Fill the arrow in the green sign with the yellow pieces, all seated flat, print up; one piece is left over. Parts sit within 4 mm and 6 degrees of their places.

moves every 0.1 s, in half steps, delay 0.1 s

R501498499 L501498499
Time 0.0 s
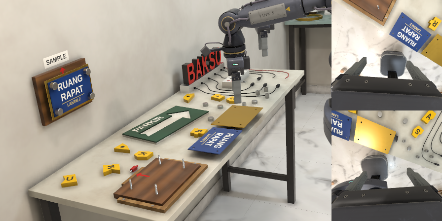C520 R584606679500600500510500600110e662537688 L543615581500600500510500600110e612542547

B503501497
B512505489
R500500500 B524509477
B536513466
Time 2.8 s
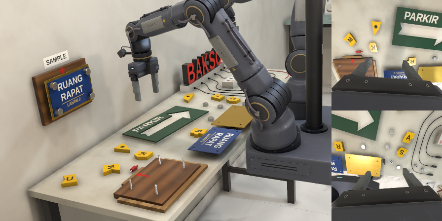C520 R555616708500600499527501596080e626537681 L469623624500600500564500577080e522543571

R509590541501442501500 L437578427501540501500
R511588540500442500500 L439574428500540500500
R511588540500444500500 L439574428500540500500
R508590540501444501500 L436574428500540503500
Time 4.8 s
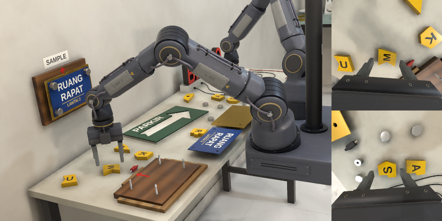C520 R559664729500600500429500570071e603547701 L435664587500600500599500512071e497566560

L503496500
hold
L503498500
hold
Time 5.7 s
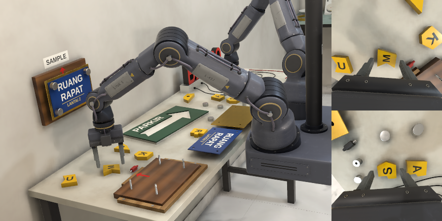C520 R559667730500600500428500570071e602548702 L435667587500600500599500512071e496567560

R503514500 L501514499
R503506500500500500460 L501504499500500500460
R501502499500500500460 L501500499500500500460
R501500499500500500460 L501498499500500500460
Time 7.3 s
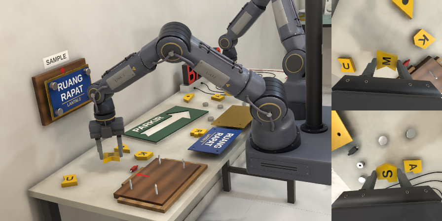C520 R556659728500600501436500576054e604545698 L437659591500600500600500506054e499563561

R419480442500562500500 L548476618500538500500
R408492434500564500500 L553490629500540500500
R402496431500566500500 L555496637500542500500
R405498434499566501500 L553498635500542500500
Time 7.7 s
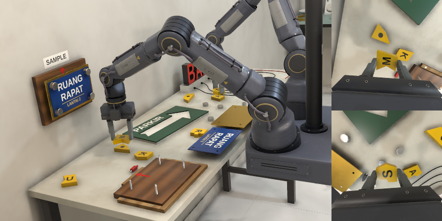C520 R539654716500600501473500596054e595544694 L446654614500600500598500479054e501560570

R403500432499568501500 L556498638500542500500
R403500432501570501500 L553506629500540500500
R406498432501568501500 L545518610503536500500
R410498434501564501500 L534530587503530500500
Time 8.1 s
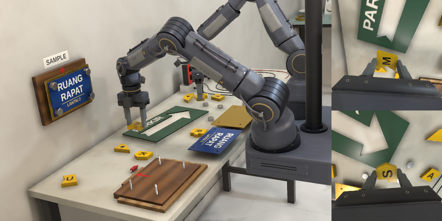C520 R519654703500600500521500598054e579547687 L457654642500600499587500451054e501564585

R422498445499558501500 L525536560501522501500
R437498455499550501500 L518534538500514500500
R459496470499536501500 L510524519
R478496483501522501500 L503512506
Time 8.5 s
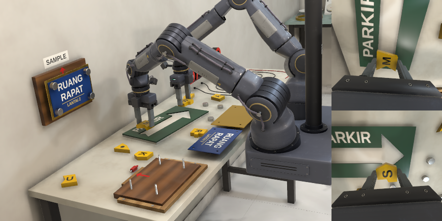C520 R502654691501600500560500580054e566551678 L463661657500600500577500437054e499570595

R492498491
L501500499
hold
hold
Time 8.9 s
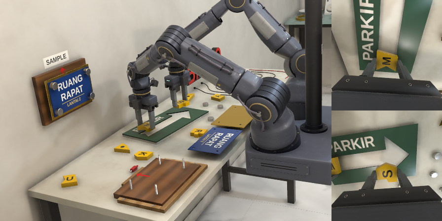C520 R498654689500600501567500574054e564552675 L463663657500600500577500436054e499571596

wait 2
L501502499500502500500
L504506499
L504510499
L501510499
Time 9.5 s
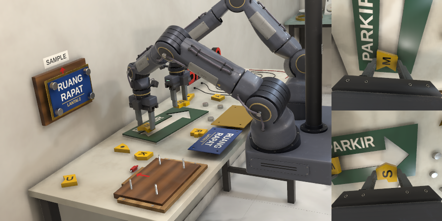C520 R498654689500600501567500574054e564552676 L463664657500600500577500436054e499571596

L501510499
L501510499
L501510499
L501508499
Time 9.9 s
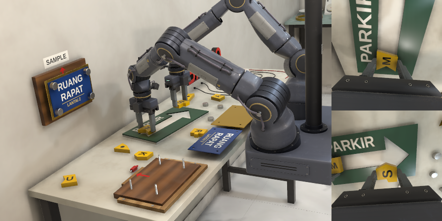C520 R498654689500600501567500574054e564552676 L463666657500600500577500436054e498572596

L501506499
L500506497
hold
hold
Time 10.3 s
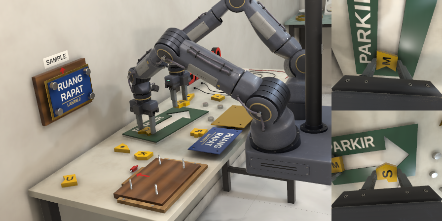C520 R499653689500600501567500574054e564552676 L463668657500600500577500436054e498573596

L501498499
hold
hold
hold
L503498500500500500510
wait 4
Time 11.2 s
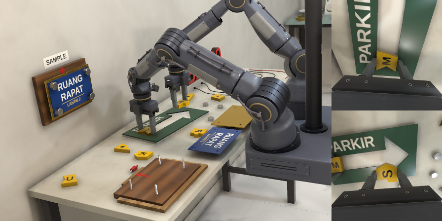C520 R498654689500600501567500574054e564552676 L463668657500600500577500436064e498573596

hold
R500498500500502500500 L501492499
R499500499500510500500 L500476497
R496500496500518500500 L497458494501496501500
R490500490500530500500 L490444487500484503500
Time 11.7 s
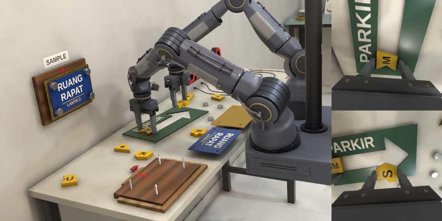C520 R498654689500600501569500572054e563553675 L463666657500600500577500436064e498572596

R486498486499538501500 L481444471500468503507
R482498484499544501500 L465454450500448503500
R479498484500548500500 L449468427500432506500
R478500483500550500500 L432484404501422507500
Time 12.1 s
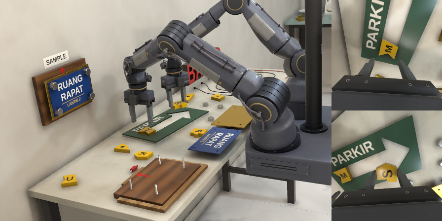C520 R495654687500600500586500551054e561554672 L459656651498600500589502455071e501566591

R478498483501550501500 L422494391504416507500
R478498483501548501500 L418498387504412507500
R478498483500550500500 L417498386506410509500
R476498484500550500500 L415498384506410509500
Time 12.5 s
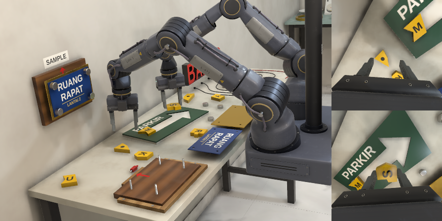C520 R490654683500600500598500518054e557556666 L443654630494600500599506513071e501563583

R478498483500550500500 L418498387507414507500
R479498484500550503500 L420498389508416509500
R479500484499550501500 L418498387510414510500
R479498484500548500500 L418500387510414510500
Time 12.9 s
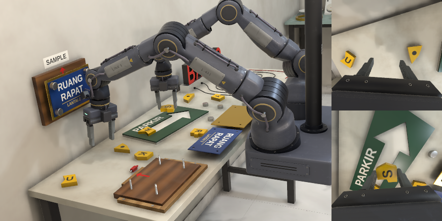C520 R485654680500600500598500481054e553559661 L424654606488599499570509570071e497565576

R479504484500546500500 L424506393511416509500
R483514486500544500500 L432516404511422509500
R486526491500538500500 L446526424510434507500
R490536493501530501500 L461534446508452506500
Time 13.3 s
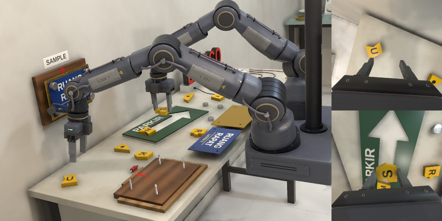C520 R480655676500600500586500449054e549564657 L408656584483599499517504598071e491574571

R496534496500518503500 L476534464504470504500
R501526499499508501500 L490524481503484503500
R501516501 L497514494
R501506501500502500500
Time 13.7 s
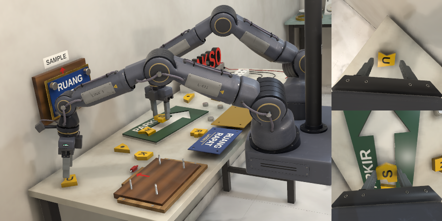C520 R478662675500600500577500436054e546568655 L401663575481598498491500600071e487582569

hold
hold
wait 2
L504498501
R504498501
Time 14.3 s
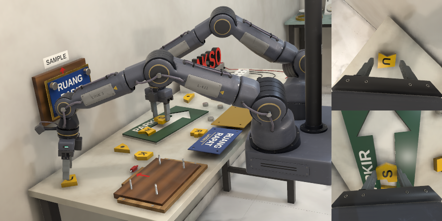C520 R478663675500600500577500436054e545568655 L401664575481598498491500600071e487582568

L503496503
hold
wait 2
R503500500 L503502500
R503506500 L503506500
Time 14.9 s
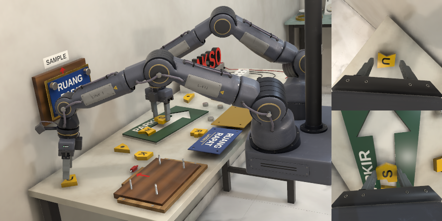C520 R478663675500600500577500436054e545568655 L401663575481598498491500600071e487582569

R503510500 L503510500
R503510500 L504510501
R503508500 L504510501
R503510500 L504508501
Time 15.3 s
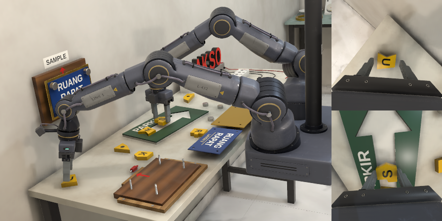C520 R478665675500600500577500436054e545569655 L401666575481598498491500600071e487583569

R503510500 L503508500
R503508500 L503510500
R503506500 L503510500
R501506501 L503508500
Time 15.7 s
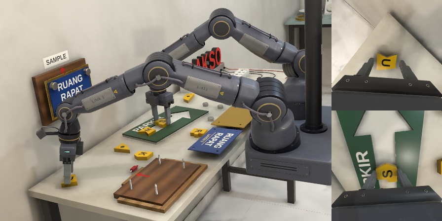C520 R478667675500600500577500436054e544570656 L401668575481598498491500600071e486584569

R501504501 L503504500
hold
hold
hold
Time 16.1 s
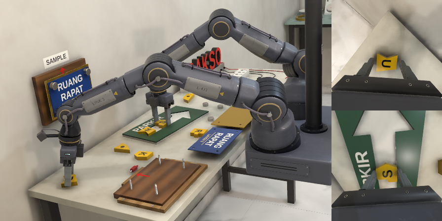C520 R478668675500600500577500436054e544570656 L401670575481598498491500600071e486585569

R503498500
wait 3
R501498501500500500510 L504498501500500500460
L504498501500500500460
L503496500500500500460
hold
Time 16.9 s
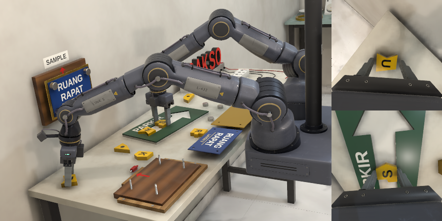C520 R478668675500600500577500436054e544570656 L401670575481598498491500600071e486585569

L503498500499498501460
L501498501499500501490
R503496500 L503494503500500500490
R503480500 L503478500500500500490
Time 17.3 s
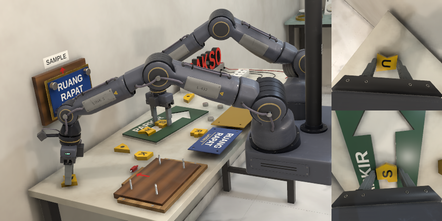C520 R478668675500600500577500436064e544570656 L401670575481598498491500600054e486585569

R504460501500498500500 L504458501
R506444509 L513440510500496500500
R510442519500496500491 L525440520500492500500
R515452536500494500500 L542446537500490500500
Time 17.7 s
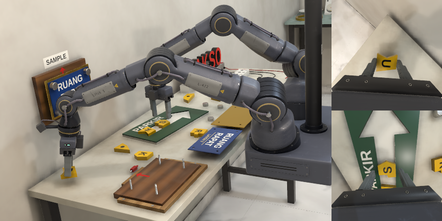C520 R479659676500600500577500437064e546567656 L402661577481598498488500599054e488581569

R522466551500494500500 L560456553500486500500
R527484568500492500500 L578472575501482499500
R531492581500490500500 L592486589500480497500
R533498585500490500500 L598496595500480497500
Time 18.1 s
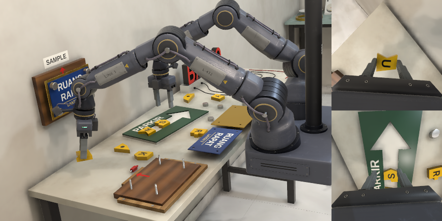C520 R482654686500600500580500440055e550563661 L413654587481598496479500598054e496567574

R533500585500492500500 L596498596500480500500
R533500585500492500500 L595500598500478500500
R534500587500490500500 L591498599500478497500
R533498585501490501500 L588498599500480497500
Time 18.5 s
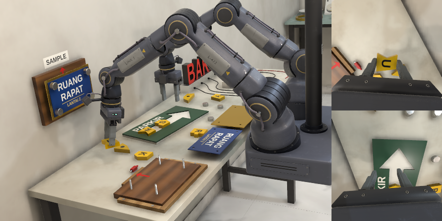C520 R490654706500600500585500447055e552562672 L436654609483598493463500593054e507557584

R533498585501490501500 L586498603500480500500
R533498585500490500500 L582498604500480500500
R534498587500490500500 L581498606500480500500
R533498585500490500500 L578500609500480500500
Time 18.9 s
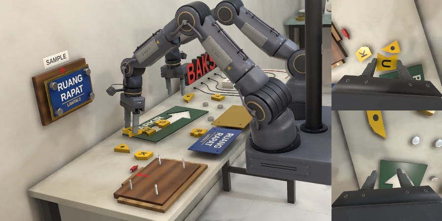C520 R496654722500600500588500452055e555563682 L451653628484598491451500587054e516553597

R531498584500492500500 L575500609500478500500
R531502584501492499500 L571500610500478500500
R531508581501490499500 L566498611500480500500
R530518574500490500500 L563498614501480501500
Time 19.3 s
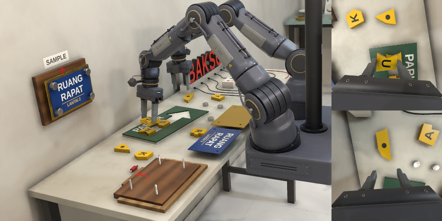C520 R503654742500600500591500459055e558566692 L469654654486598488437501577054e525556611

R525526563501492501500 L562502610501480501500
R518534541501494501500 L555512597500482500500
R511534526 L546524581500484500500
R505528511500498500500 L530532557501488501500
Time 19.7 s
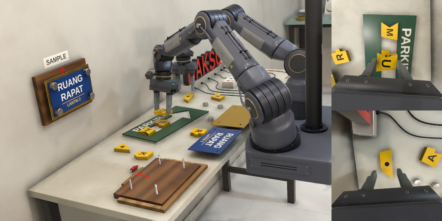C520 R508660754500600500593500464055e559573700 L481655676487598485427501568054e531564625

R503518506 L521534538501492501500
R501506499 L512528519
L506518506501498499500
R501498496 L500508500
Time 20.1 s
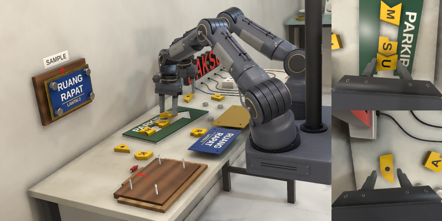C520 R508664756500600500594500465055e558576702 L485662684487598485423500564054e533572632

hold
hold
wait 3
R499496496 L500498494
L499498493
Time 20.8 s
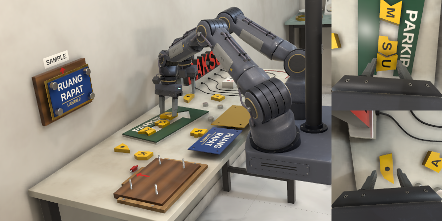C520 R508664755500600500594500465055e558575702 L485663684488598485423500564054e533573633

R500498494
hold
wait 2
R500498497 L503500497
R500504497 L503504497
